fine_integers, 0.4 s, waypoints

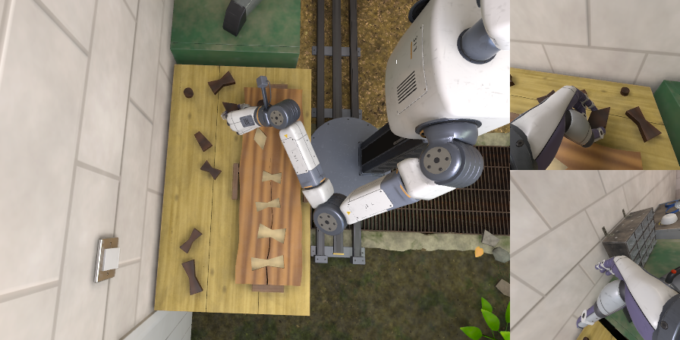R 537 -251 1280, 82 36 -45, 40 -92 1, 96, tips 15 -12 123, 21 106 124, 4 106 125, -13 107 122, -28 104 102. L 567 0 940, 28 -52 -81, -88 -48 0, 19, tips 14 -22 124, 15 -69 125, 7 -44 64, -9 -41 57, -21 -41 52. Base. Camera 492 375 1974, 0 -17 -98, -100 -3 1
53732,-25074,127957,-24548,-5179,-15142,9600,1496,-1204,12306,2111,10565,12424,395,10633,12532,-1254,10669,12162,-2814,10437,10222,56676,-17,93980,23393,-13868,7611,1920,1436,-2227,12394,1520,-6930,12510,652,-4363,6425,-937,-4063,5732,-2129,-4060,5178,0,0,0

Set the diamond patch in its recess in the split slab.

53738,-25071,127950,-24561,-5171,-15141,9600,1492,-1200,12307,2113,10562,12425,393,10631,12533,-1256,10665,12164,-2815,10434,10224,53255,3276,94115,20546,-16975,6681,464,1862,-6003,10906,2155,-3141,10817,652,-4466,6257,-1002,-4322,5569,-2097,-4065,5162,0,-8,-2
